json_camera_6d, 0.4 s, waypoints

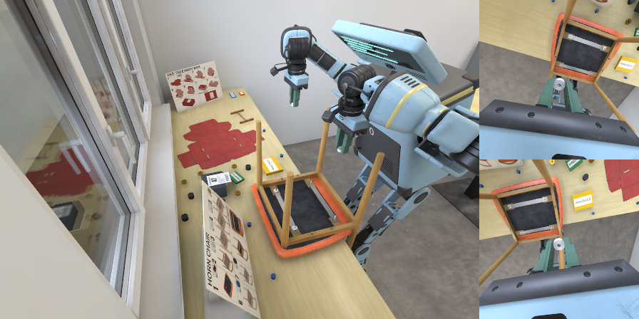R 220 -232 1038, 6 78 62, -28 -59 76, 21. L 313 -39 787, 7 78 62, -29 -58 76, 21. Base. Camera 945, -6 -78 -62
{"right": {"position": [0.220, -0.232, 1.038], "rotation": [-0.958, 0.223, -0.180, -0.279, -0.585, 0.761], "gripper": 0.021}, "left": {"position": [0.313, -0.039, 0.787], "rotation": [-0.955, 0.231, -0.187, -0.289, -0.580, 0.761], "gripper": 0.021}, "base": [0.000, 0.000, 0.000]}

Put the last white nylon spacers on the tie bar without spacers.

{"right": {"position": [0.220, -0.232, 1.039], "rotation": [-0.958, 0.223, -0.180, -0.279, -0.585, 0.761], "gripper": 0.002}, "left": {"position": [0.314, -0.039, 0.788], "rotation": [-0.955, 0.231, -0.187, -0.289, -0.580, 0.762], "gripper": 0.000}, "base": [-0.002, 0.025, -0.021]}
